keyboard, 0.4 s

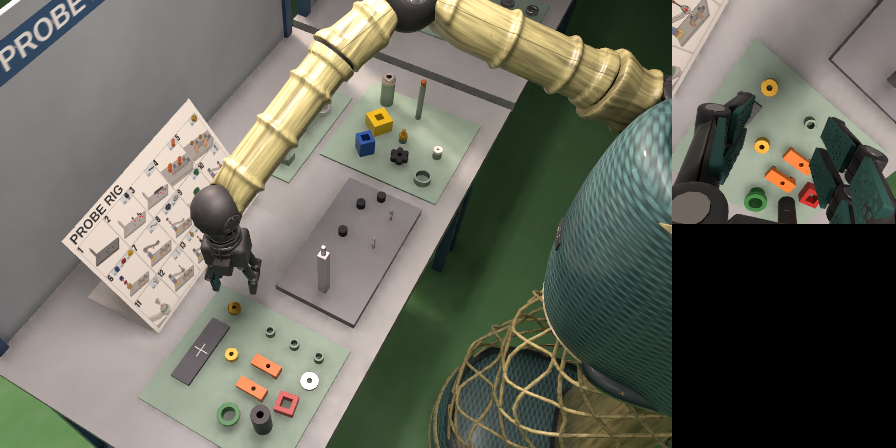R -187 1114 618, 2 100 -1, 99 -2 -10, 61. Base. Camera 1281, 1 83 56, 100 -1 0

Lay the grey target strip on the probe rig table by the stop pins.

> a55 f52 s52 e12
